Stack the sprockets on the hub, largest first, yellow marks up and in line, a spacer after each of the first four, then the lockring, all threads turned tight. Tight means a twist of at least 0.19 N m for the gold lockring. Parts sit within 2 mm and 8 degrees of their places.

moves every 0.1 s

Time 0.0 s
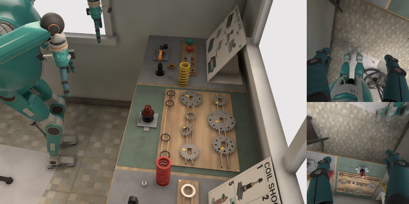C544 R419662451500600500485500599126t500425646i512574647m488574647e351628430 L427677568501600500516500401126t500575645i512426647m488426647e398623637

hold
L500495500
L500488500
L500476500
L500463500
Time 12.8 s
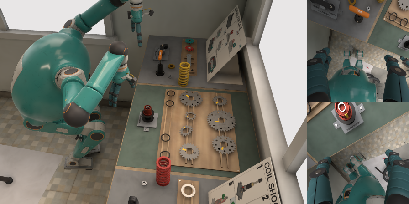C544 R464704478500600500444500417126t500425646i512574647m488574647e429675420 L478675555500600500521500402126t500575645i512426647m488426647e450651614

L499500500 B549472507
B542476506
B535480505
L498499501500500499500 B526485504
L498499500 B517490503
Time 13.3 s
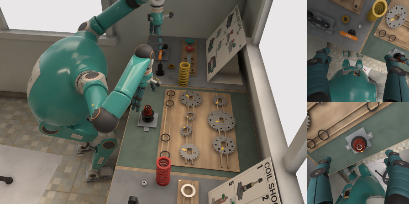C544 R489704472500600500446500416126t500425646i512574647m488574647e456675413 L502675549500600500523500403126t500575645i512426647m488426647e472651608

B507496501
hold
hold
hold
hold
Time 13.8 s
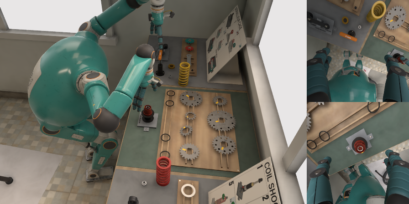C544 R491704472500600500446500416126t500425646i512574647m488574647e458675413 L503675549501600500523500403126t500575645i512426647m488426647e473651608

hold
hold
hold
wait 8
R507500499500499500500t500503500i500497500m500497500
R517500497500498500500t500512500i500489500m500489500
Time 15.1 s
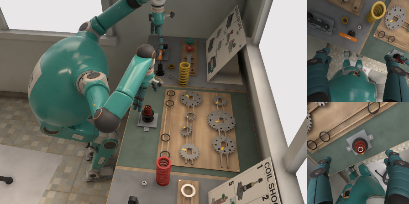C544 R492704472500600500447500415126t500426646i512573647m488573647e458675413 L503675549501600500523500403126t500575645i512426647m488426647e474651608

R531501494500496500500i500488500m500488500
R543503492499494500500t500510499i500489499m500489499
R549505491499493500500t500507499i500490499m500490499
R551508491500493499500t500506500i500489500m500489500
R551511491500493499500t500506500i500488500m500488500
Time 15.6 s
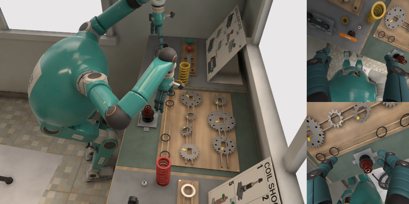C544 R514706468499600500456499410095t500442645i512554646m488554646e469676417 L503675549501600500523500403126t500575645i512426647m488426647e473651608

R550514491499492499500t500506500i500487497m500487497
R550516491499492499500t500508500i500488493m500488493
R550518491499493499500t500508500i500487486m500487486
R550519491499493499500t500509498i500495493m500495493e526506517
R549518492499493499500t500509494i500496493m500496493e524505518
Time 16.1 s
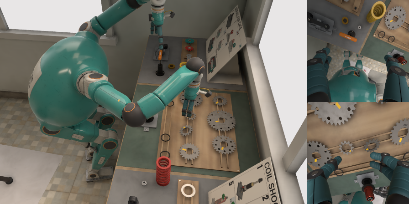C544 R541715463499600498468498405064t500453645i512534635m488534635e483680425 L503675549501600500523500403126t500575645i512426647m488426647e473651608

R549518492499493499500t500509491
R549519491499493499500t500508491
R550519491499492499500t500504494
R550518491499493498500t500503495
R546516492499494498500t500502499i500499499m500499499
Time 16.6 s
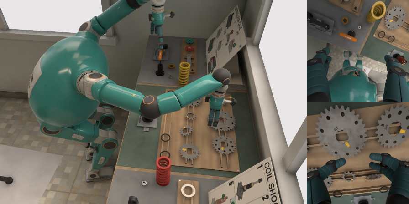C544 R567725458499600498481498402051t500464634i512533632m488533632e498685440 L503675549501600500523500403126t500575645i512426647m488426647e473651608

R538514494499494499500t500503502i500496499m500496499
R525511496t500501499i500501500m500501500
R513509498500498499500t500500497
R505506499
R501504500
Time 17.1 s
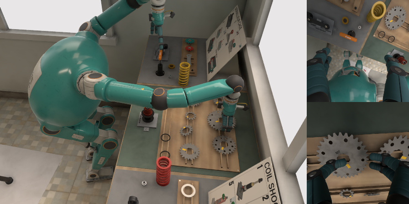C544 R579731456500600498487498401050t500466631i512533632m488533632e506687452 L503675549501600500523500403126t500575645i512426647m488426647e473651608

R500502500
R500501500
hold
hold
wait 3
R498504499
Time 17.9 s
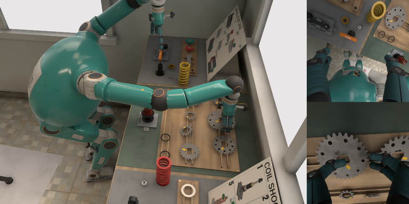C544 R579731456500600497487497401050t500466631i512533632m488533632e506688452 L503675549501600500523500403126t500575645i512426647m488426647e474651608

R496508499501500501500
R496509499
R498508500
R499505500
R500503500
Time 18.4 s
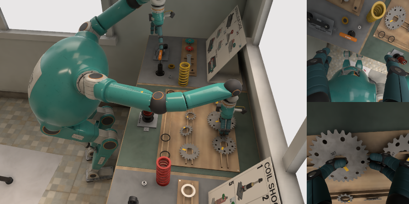C544 R577735456500600498487498401050t500466631i512533632m488533632e505690449 L503675549501600500523500403126t500575645i512426647m488426647e474651608

hold
R500503500
Ri500500501
Rm500500501
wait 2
Rt500505499i500495499m500495499
hold
Rt500504499
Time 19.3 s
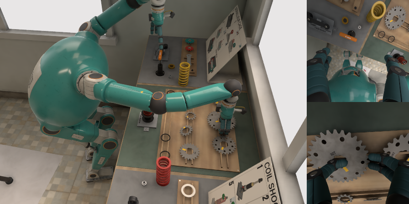C544 R577735455500600498487498401043t500469630i512529631m488530631e505690449 L503675549501600500523500403126t500575645i512426647m488426647e474651608

Rt500497500i500495500m500495500
Rt500504499i500499500m500499500
Rt500507498i500497499m500497499
Rt500511497i500496498m500496498
Rt500507499i500496499m500496499
R500498499t500505499i500497499m500497499
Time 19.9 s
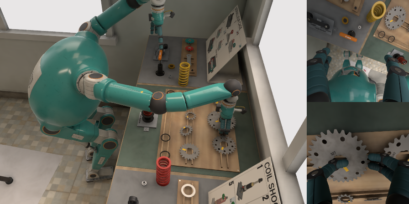C544 R577735456500600498487498401042t500471630i512530631m488530631e505690449 L503675549501600500523500403126t500575645i512426647m488426647e473651608

R499491499m500496499
R490483500500502500500
R473479502499504500500
R459480502498505501500
R451483502498507502500
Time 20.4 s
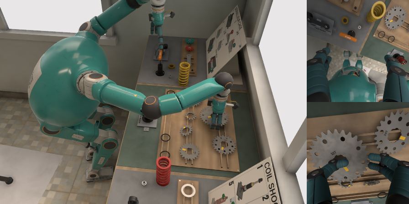C544 R565727456499600496481496402042t500471630i512530631m488530631e498686439 L503675549501600500523500403126t500575645i512426647m488426647e474651608

R449485502498508502500
R448486503498507502500
R448485503498507502500
R448485503498508502500
R448485503498508502500
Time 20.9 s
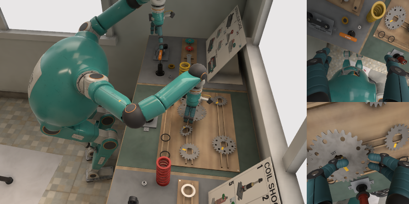C544 R537719457496600491468490406042t500471630i512530631m488530631e482682424 L503675549501600500523500403126t500575645i512426647m488426647e474651608

R448486503498507502500
R448486502498507502500
R448487502498507502500
R447489503497508502500
R447492503497508502500
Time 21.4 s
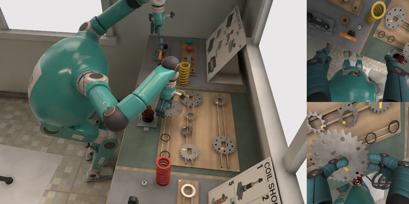C544 R509713459493599486456484412041t500471630i512530631m488530631e466677416 L503675549501600500523500403126t500575645i512426647m488426647e474651608

R450494503498507502500
R454496503498506501500e476499492
R464498502499505501500
R477499501500503501500t500506497i500495498m500495498
R488500501500502502500
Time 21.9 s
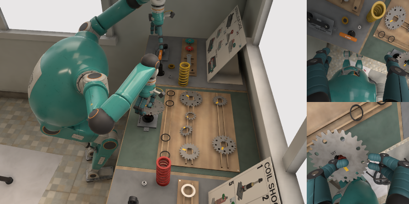C544 R490712460491598484449481416041t500471630i512529631m488530631e453676412 L503675549501600500523500403126t500575645i512426647m488426647e474651608

R494500501
R497499501
R498499500
hold
hold
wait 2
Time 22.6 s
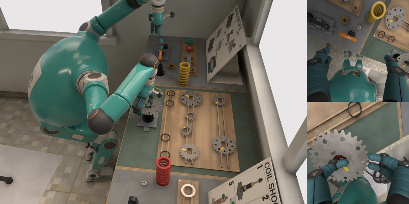C544 R488712460489598484448481417041t500471630i512529630m488529631e453675411 L503675549501600500523500403126t500575645i512426647m488426647e474651608

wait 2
R500501501
R499502503499500500500
R498503503
R499503503
R500503501
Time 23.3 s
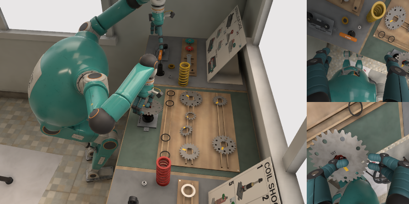C544 R488713461489598483448480417041t500471630i512529630m488529631e454675412 L503675549501600500523500403126t500575645i512426647m488426647e474651608

R500503500
R499502501
R498501501
hold
R499500499
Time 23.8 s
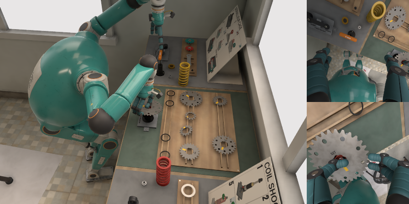C544 R487714461489598483448480417041t500471630i512529630m488529631e453675412 L503675549501600500523500403126t500575645i512426647m488426647e474651608

R499500498
R498500498
R498501498500502499500t500505498i500497499m500497499
R498501499500503499500
R499501498501499500500
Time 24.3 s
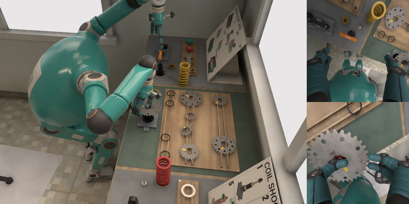C544 R487714461490598483446481418041t500471630i512529630m488529630e452675411 L503675549501600500523500403126t500575645i512426647m488426647e473651608

R501501498502494500500
R500501499502497499500
R499502499502501499500
R499501500501502500500
R499501499500501500500
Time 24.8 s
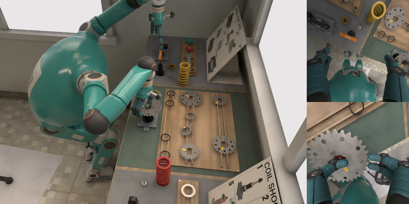C544 R487715461492599486448484416041t500471629i512529630m488529630e449675411 L503675549501600500523500403126t500575645i512426647m488426647e474651608

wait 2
Rt500504499i500498499m500498499
Rt500501500i500499500m500499500
R499501500t500499500i500501500m500501500
Rt500498500i500502500m500502500
Rt500496501i500504502m500504502
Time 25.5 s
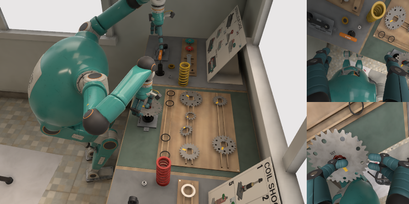C544 R487715460492599486447484416043t500470629i512530630m488530630e449675410 L503675549501600500523500403126t500575645i512426647m488426647e474651608

R500501500t500495503i500505505m500505505
Rt500491508i500506507m500506507
Rt500490508
Rt500489507
Rt500489504
